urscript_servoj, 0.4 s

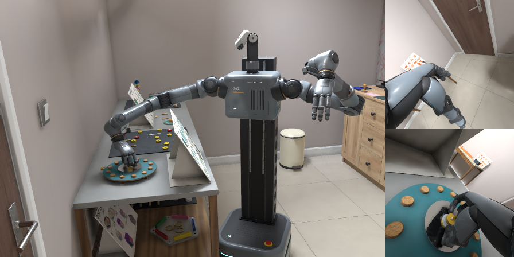R joints 30 73 -29 65 115 -75 -79, 542 -512 38, 1 -1 -100, 44 90 0, 18, tips 17 22 107, 26 70 109, 6 44 74, -13 40 67. L joints 13 75 24 127 77 -99 33, 476 374 350, 0 0 -100, -100 0 0, 96, tips 17 13 122, 29 -106 123, 6 -107 125, -18 -107 121. Torso joints 618. Base. Camera 1896 460 736, -87 -39 -30, -39 92 -5
servoj([0.5238, 1.2797, -0.4990, 1.1259, 1.9996, -1.3139, -1.3791]) # right
rq_move(207) # right
set_thumb([0.017, 0.022, 0.107]) # right
set_index([0.026, 0.070, 0.109]) # right
set_middle([0.006, 0.044, 0.074]) # right
set_ring([-0.013, 0.040, 0.067]) # right
servoj([0.2343, 1.3035, 0.4227, 2.2234, 1.3387, -1.7262, 0.5836]) # left
rq_move(0) # left
set_thumb([0.017, 0.013, 0.122]) # left
set_index([0.029, -0.106, 0.123]) # left
set_middle([0.006, -0.107, 0.125]) # left
set_ring([-0.018, -0.107, 0.121]) # left
set_torso([0.618])
set_base([0.000, 0.000, 0.0000])

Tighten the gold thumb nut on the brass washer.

servoj([0.5368, 1.2779, -0.5045, 1.1205, 1.9884, -1.3119, -1.3504]) # right
rq_move(225) # right
set_thumb([0.017, 0.027, 0.108]) # right
set_index([0.025, 0.065, 0.109]) # right
set_ring([-0.013, 0.040, 0.066]) # right
servoj([0.2349, 1.3040, 0.4215, 2.2229, 1.3386, -1.7257, 0.5838]) # left
set_base([0.000, 0.000, -0.0001])
